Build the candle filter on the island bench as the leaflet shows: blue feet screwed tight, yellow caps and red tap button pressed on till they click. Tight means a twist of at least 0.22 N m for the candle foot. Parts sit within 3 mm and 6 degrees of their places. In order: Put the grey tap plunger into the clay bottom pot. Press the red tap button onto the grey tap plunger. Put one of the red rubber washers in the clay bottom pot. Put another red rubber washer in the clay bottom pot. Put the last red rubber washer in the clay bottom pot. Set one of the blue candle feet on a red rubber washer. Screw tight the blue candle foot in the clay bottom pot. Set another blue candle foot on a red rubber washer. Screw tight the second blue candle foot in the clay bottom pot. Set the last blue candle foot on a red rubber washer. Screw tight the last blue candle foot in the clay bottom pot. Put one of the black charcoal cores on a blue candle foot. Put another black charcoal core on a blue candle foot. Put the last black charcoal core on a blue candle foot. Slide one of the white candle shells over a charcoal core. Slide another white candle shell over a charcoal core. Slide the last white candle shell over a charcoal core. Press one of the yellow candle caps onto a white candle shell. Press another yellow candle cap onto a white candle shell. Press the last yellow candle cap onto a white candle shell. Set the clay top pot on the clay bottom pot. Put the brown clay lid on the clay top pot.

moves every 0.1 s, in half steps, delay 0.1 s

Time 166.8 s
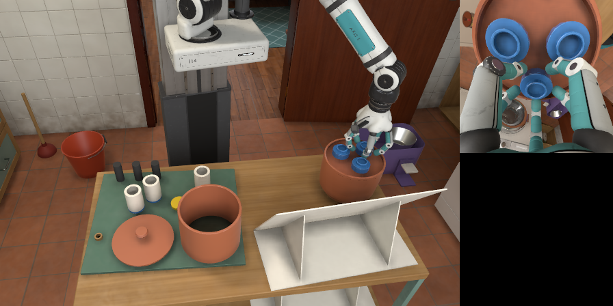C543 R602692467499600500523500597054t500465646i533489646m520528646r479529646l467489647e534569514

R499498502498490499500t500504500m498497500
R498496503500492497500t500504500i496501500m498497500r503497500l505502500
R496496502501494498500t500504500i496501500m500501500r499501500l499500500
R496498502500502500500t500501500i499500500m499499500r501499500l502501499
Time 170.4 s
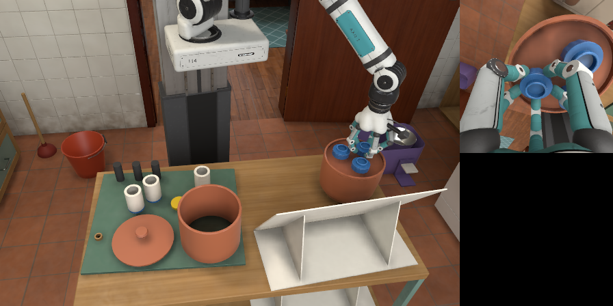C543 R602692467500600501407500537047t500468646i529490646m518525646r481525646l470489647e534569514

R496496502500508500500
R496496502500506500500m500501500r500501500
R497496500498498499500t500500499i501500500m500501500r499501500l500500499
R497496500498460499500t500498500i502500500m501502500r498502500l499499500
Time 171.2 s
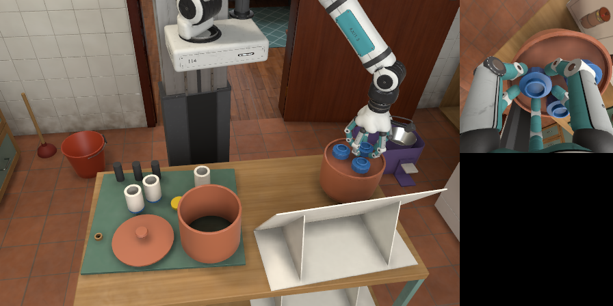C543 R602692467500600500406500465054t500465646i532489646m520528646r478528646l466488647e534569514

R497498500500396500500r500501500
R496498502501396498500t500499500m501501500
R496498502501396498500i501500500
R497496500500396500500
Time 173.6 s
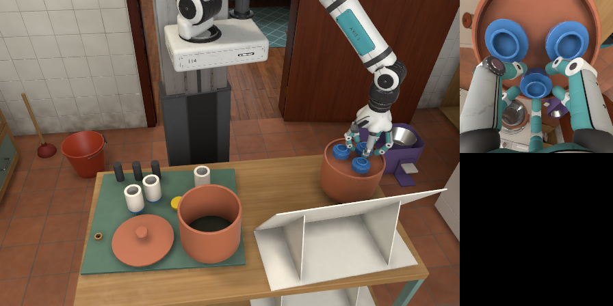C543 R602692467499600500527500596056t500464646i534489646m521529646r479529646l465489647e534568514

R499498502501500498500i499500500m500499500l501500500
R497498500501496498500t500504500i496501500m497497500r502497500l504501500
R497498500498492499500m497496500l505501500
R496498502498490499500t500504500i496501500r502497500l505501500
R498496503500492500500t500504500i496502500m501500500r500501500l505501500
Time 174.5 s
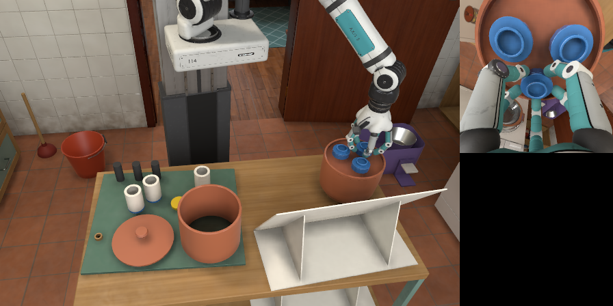C543 R602692467500600500528500596049t500469646i530490647m520526646r480527647l469490647e534568514

R496498502500598500500t500508496i488504494m492490495r508489495l513504494
R497496500500604500500t500508497i488504495m492491496l513504495
R497496500500604500500i489504496
R499496502500604500500m491491496
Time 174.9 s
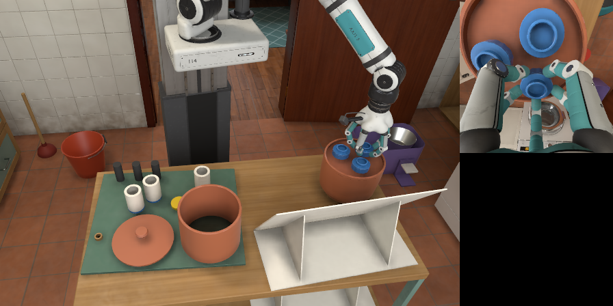C543 R602692467500600500580500560047t500470646i529490646m519525646r481526646l471491646e534569514

R499496502500604500500l512503496
R497496500500604500500
R497496500500604500500
R497496500500604500500
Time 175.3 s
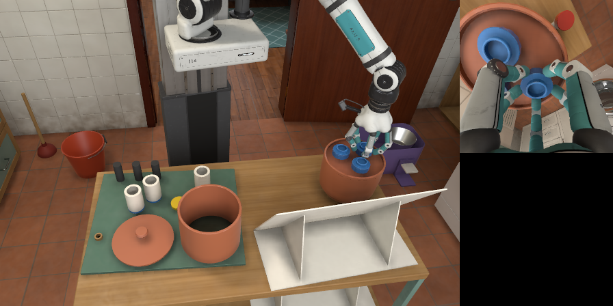C543 R602692467500600500599500487047t500470646i529490646m519526646r481526646l471490646e534569514

R497496500500604500500
R497496500500604500500
R497496500500604500500
R496496499500604500500
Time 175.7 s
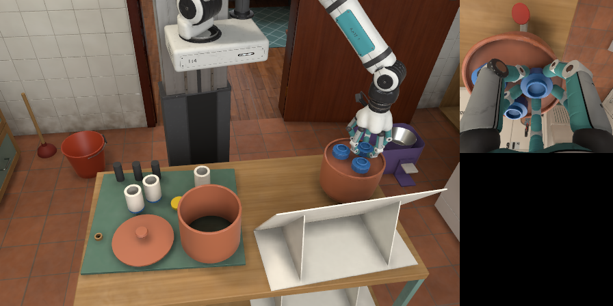C543 R602692468500600501562501421047t500469646i529490646m519525646r481526646l471490647e534569514

R496496499500604500500
R496496499499604502500
R496496499499604502500i488504495r506491496l512503495
R496496499500604500500
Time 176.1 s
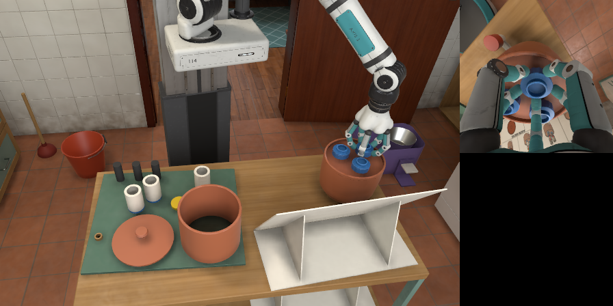C543 R603692467500600501489501401047t500469646i529490646m519525646r481525646l471490647e534569514

R496496499498604499500
R496496499499604502500
R494496501499604502500
R494496501500604500500
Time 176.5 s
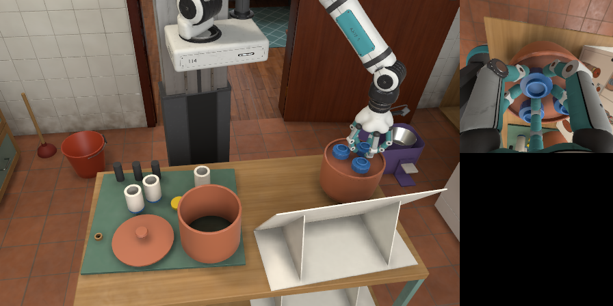C543 R603692467500600501423500436047t500469646i529490646m519525646r480525646l471489647e534569514

R494496501500604500500
R494496501500604500500
R494496501499604502500
R494496501499578502500
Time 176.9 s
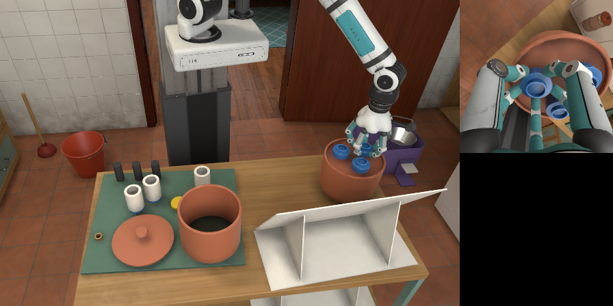C543 R603692467500600500402500518047t500469646i529490646m519525646r480525646l471489647e534569514

R496496502500536500500
Ri488503495m492492496r508493496
hold
Ri489502496m493493496r507493497l512504495
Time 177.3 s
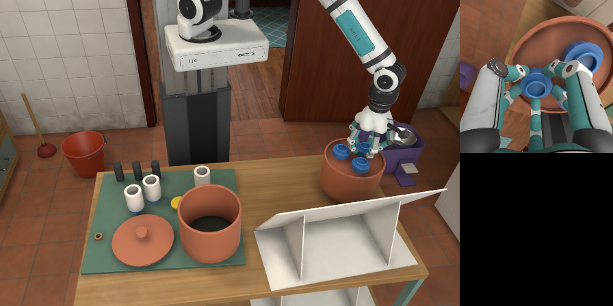C543 R603692467500600500406500534047t500469646i529490646m518525646r480525646l471489647e534569514

R496496502500502500500t500504499i495501498m496496498r503496499l506502498
R496496502500508500500t500499500i500501500m500499500r500499500l500500501
R496496502500510500500i501500500m500501500r499500500l499500500
R496498502500508500500m500501500
R496498502500506500500t500500499i501500499r500501499l500500499
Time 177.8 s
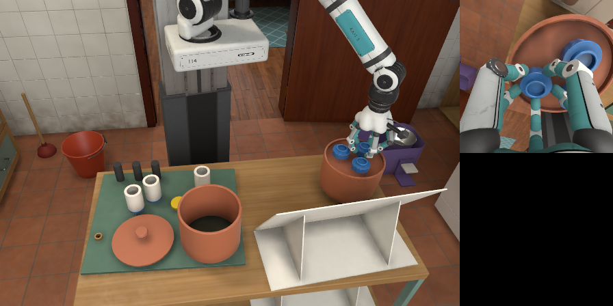C543 R602692467500600500408500538050t500467647i530489647m520526647r479526647l469488648e534568514

R497498500500504500500t500499500i501500500m501502500r499502500l499499500
R497498500500476500500t500497500i503499500m502502500l497499500
R496498502500434500500r499502500
R496496502500406500500t500499500r500501500
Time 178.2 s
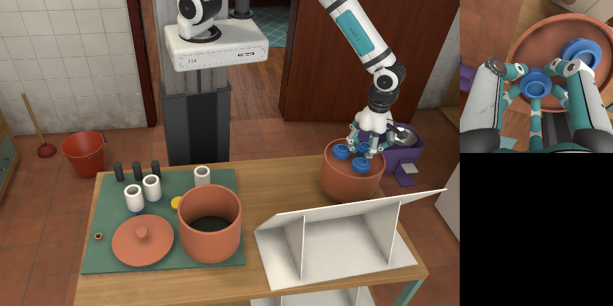C543 R602692467500600500402500519054t500464646i533488646m521528647r478528646l467487647e534569514

R499496502500398500500i502500500m500501500r500501500
R499496502500396500500t500499500m500501500l499501500
R498498503500396500500t500499500r500501500
R496498502500396500500
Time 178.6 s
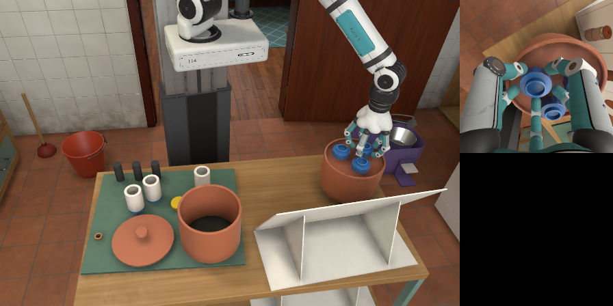C543 R602692467500600500411500454055t500464646i534488646m521529647r478528646l465488647e534569514

R497498500501396498500m501501500
R497498500501396498500
R497498500498396499500
R497496500498396499500l500500499
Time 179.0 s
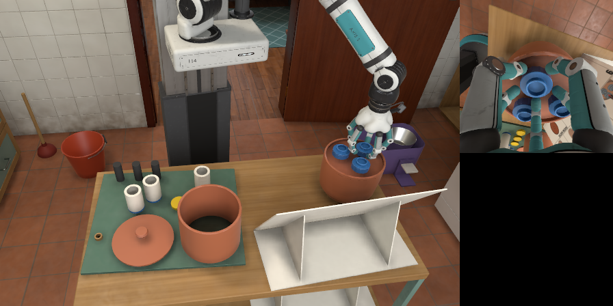C543 R602692467500600500478500402056t500463646i534488646m521530647r479529646l465488647e534569514

R498496503500396500500
R498498503500396500500
R499498502500396500500
R497498500500396500500
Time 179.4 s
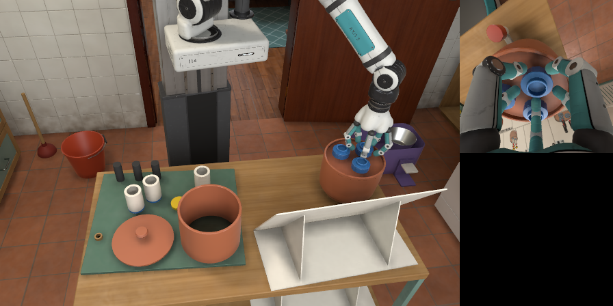C543 R602692467500600500553500415057t500463646i534488646m521530647r479529646l466488646e534568514

R497498500500396500500
R496496502500396500500
R496496502500396500500
R496498502500396500500
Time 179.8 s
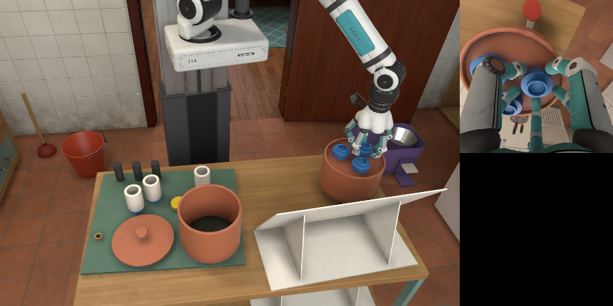C543 R602692467500600500597500476057t500463646i534488646m521530647r479529646l466488646e534568514

R499498502500396500500
R499498502500396500500l499501501
R499498502500396500500
R496496502500396500500
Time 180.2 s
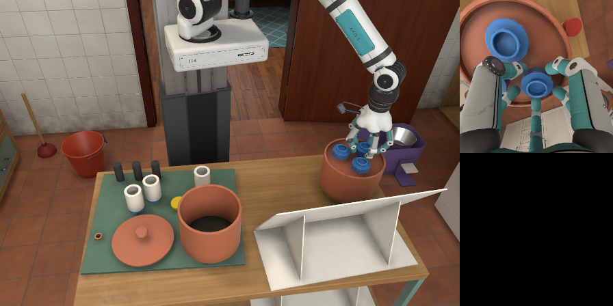C543 R602692467500600500591500542057t500463646i534488646m521530647r479529646l465489647e534569514

R496496502500396500500
R497496500500398500500
R499498502500416500500
R499498502501456498500
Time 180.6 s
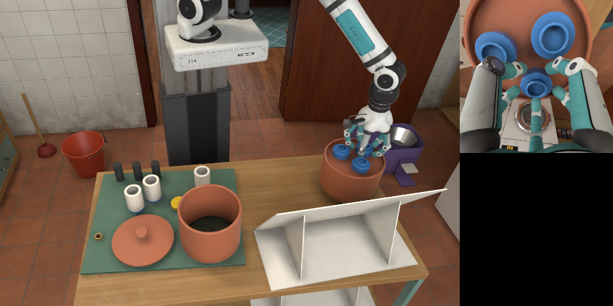C543 R602692467499600500531500595057t500463646i534488646m521530647r479529646l465489647e534569514

hold
hold
R496498502
R496498502500498500500t500503500i498501500m498497500r502498500l504501500
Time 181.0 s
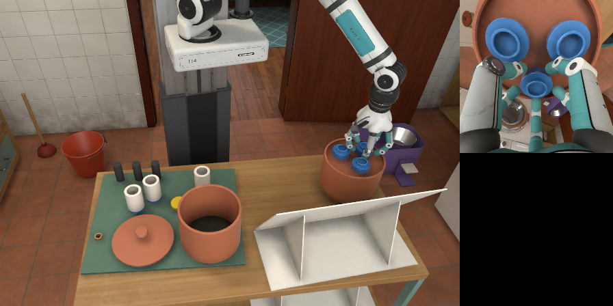C543 R602692467500600501526499597057t500463646i534488646m521530647r479529646l465489647e534569514

R496498502500492500500t500504500i496502500m497496500r503497500l506502500
R497498500498490499500t500504500m497496500
R497498500498492499500t500504500i496502500m497496500r503497500l501500499
R496496502500494500500t500504500i496501500m500499500r500501500l500500499
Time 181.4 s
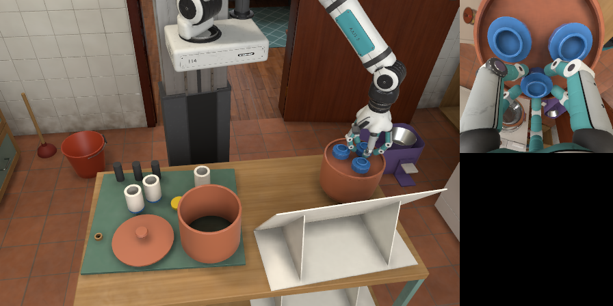C543 R602692467500600500520500598049t500468647i531490647m519527647r480527647l469489647e534568514

R496498502500494500500t500502500i500499500
R499498502500516500500t500503499i496501498m497495498r503496498l507503498
R498498503500558500500t500505497i492502496m493490495r507490496l512504496
R498498503500590500500t500508496i488504495m491488494r508487495l515505495
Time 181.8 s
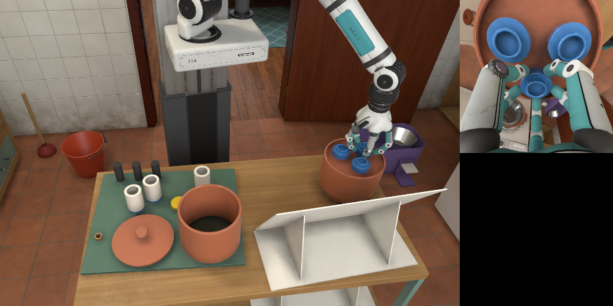C543 R602692467500600500545500589047t500469646i529490646m519525647r481527646l470490646e534568514

R496496502500602500500i489505496
R497496500500604500500m491490495r506490496
R497496500500604500500i490505496
R497496500500604500500r506489496l513504495
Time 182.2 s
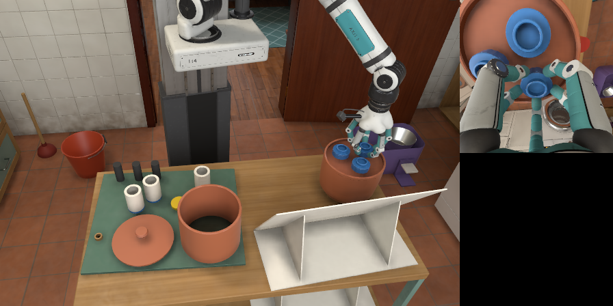C543 R602692467500600500594500533047t500469646i529490646m519525646r482526646l470490647e534568514

R497496500500606500500
R497496500500606500500
R497498500500604500500
R497498500500604500500
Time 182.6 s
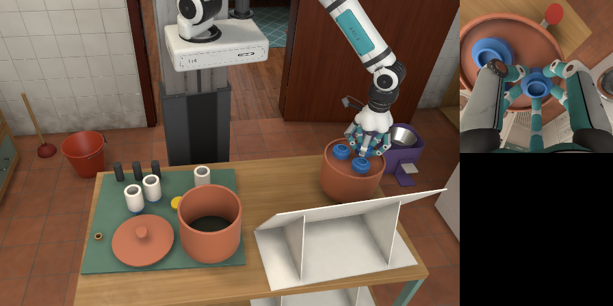C543 R602692467500600500590500457047t500469646i529490646m519525646r482526646l470490647e534568514

R497496500500604500500
R497496500500604500500
R496498499500604500500i490506495m490491495r506489495
R496498499500604500500
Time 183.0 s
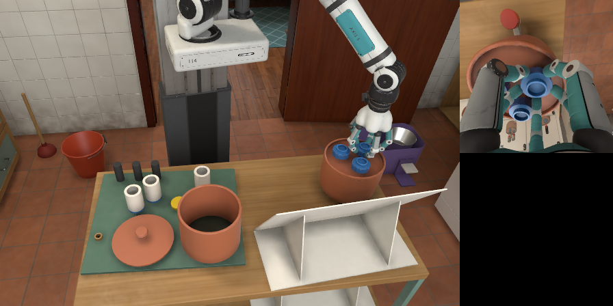C543 R602692467500600500535500406046t500469646i529490646m519525646r482526646l470490647e534569514

R496496499500604500500
R496496499500606500500
R496496499500606500500
R496496499500604500500
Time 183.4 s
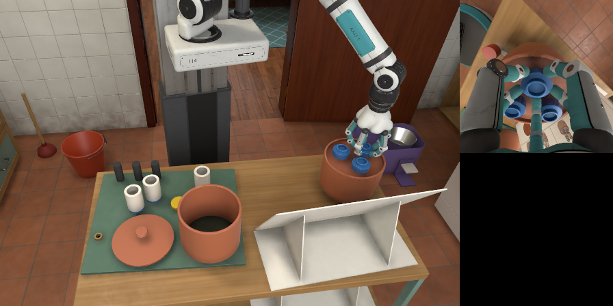C543 R603692467500600500459500409046t500469646i529490646m518525646r481525646l470490647e534569514

R496496499500604500500
R496496499500604500500
R494496501500604500500
R494496501500586500500
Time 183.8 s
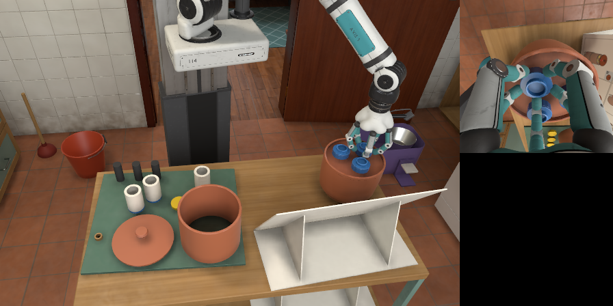C543 R603692467500600501411500454046t500469646i529489646m520524646r483527646l470491647e534569514

R494498501500546500500i491508496m488493495r503488496l514502495
Ri491510496m487494495r501486495l515499494
R494498501499504502500
Ri492511496m486496495r500485495l515497494
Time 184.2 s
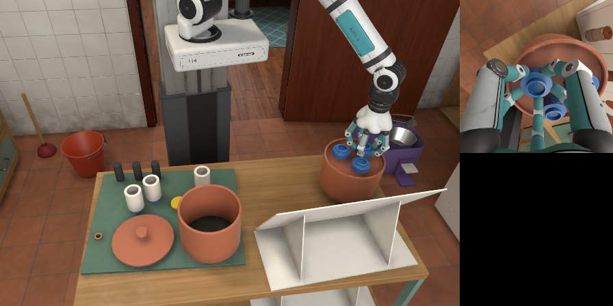C543 R603692467500600500404500472046t500469646i529488646m521523646r482526646l470493646e534569514

hold
Rt500504499i495505498m493496498r502493498l508499498
Rt500501500i499500500m499499500r501500500l500501500
Rt500499500i500499500m501500500r501501500l499501500
R497498500500502500500i501500500m500501500r500501500
Rt500499500r500501500l499500500
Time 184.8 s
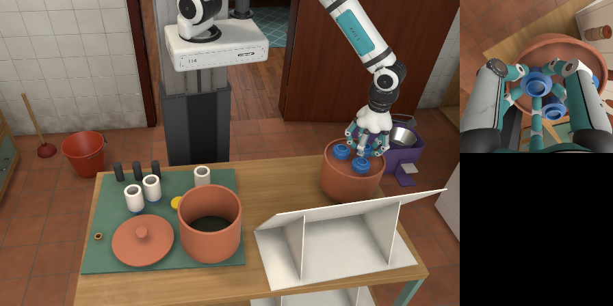C543 R602692467500600500404500473049t500467646i530486646m522523647r482527646l468492647e534569514

Ri501501500m500502500r499501500
Rt500498500i503500500m501502500r499502500l498499500
R496498502t500498499l498499499
hold
Ri501501500m500502500r499501500l499498500
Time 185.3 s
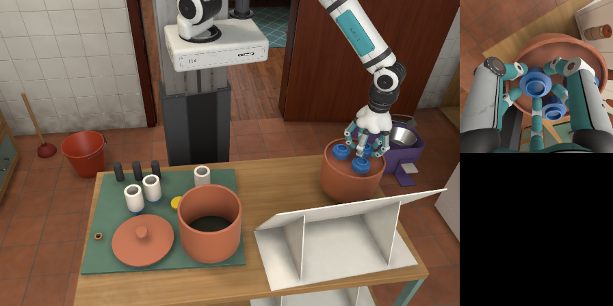C543 R602692467500600500404500473054t500464646i533487646m523526647r480529646l465492646e534569514

R493484502t500500501i501501500m499503500
R483456502t500500501i501501500m499503500r498500500l500498500
R460438502t500499501i501501500
R430440501i501501500r499500500l500499500
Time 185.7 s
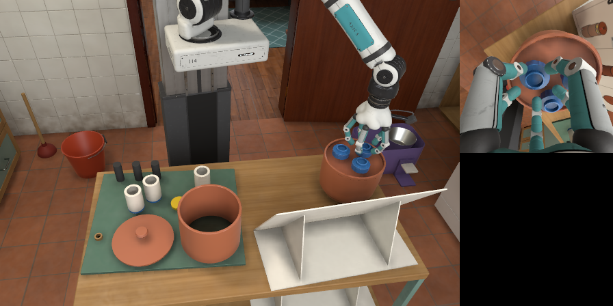C543 R597683467500600500404500473056t500464647i534488646m522529647r479529646l465490646e530562515

R415454502i501501500m500501500
R419466502
R442476503
R473488502
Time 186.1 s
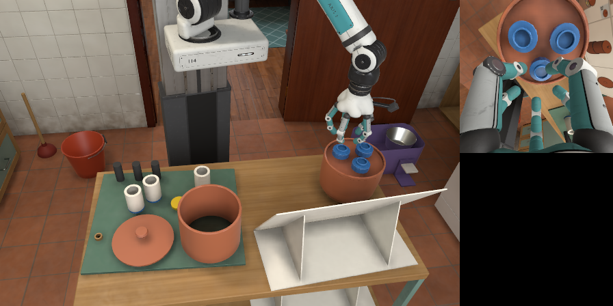C543 R583677467500600500404500473057t500463647i534489646m522529647r479529646l465489646e520552518

R493496502
hold
hold
R463504502500510500500t500503500i497501500m497497500r502498500l503500500
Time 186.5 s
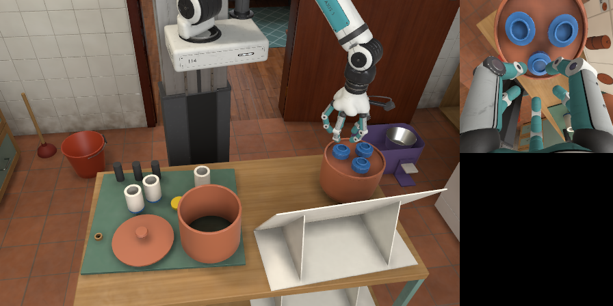C543 R582677467500600500403500474057t500463647i534489646m522529647r479529646l465489646e520551518

R428510501500520500500t500507500i494502500m495494500r504495500l506502500
R402514502500524500500t500510500i491503500m494492500r506492500l509503500
R394516503500528500500t500505500i495501500m497495500r503496500l505501500
R391518503500530500500t500505500i495502500m497496500r503496500l505501500
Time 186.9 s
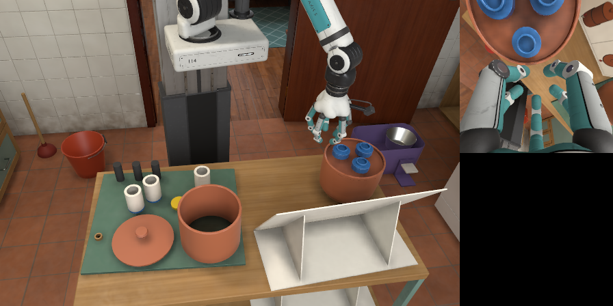C543 R564680468500600500400500490040t500472647i527491647m517523647r483523647l472491647e511546518

R391518503500528500500t500503499i496501499m497496498r502497499l504501499
R391518503500528500500t500511495i487505494m491488493r508488494l514505494
R391518503499528502500t500501500i498501500m499499500r501498500l502501500
R392516501499530502500t500504499i494502498m497496498r504495498l505502498
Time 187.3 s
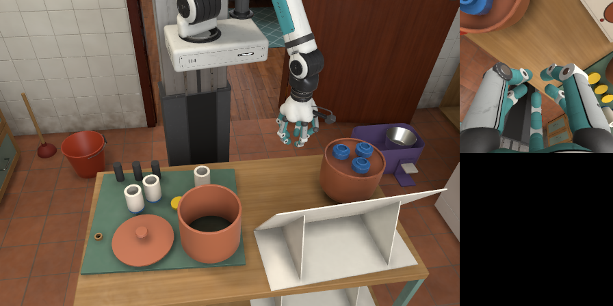C543 R541685468500600500401500512023t500479644i519494644m511515643r488516644l481494644e502542518

R392516501500530500500t500496502i505498503m504505503r497504503l495498503
R391518503500530500500t500497501
R391518503499528502500l496499502
R391518503500528503500m501502501r499502501
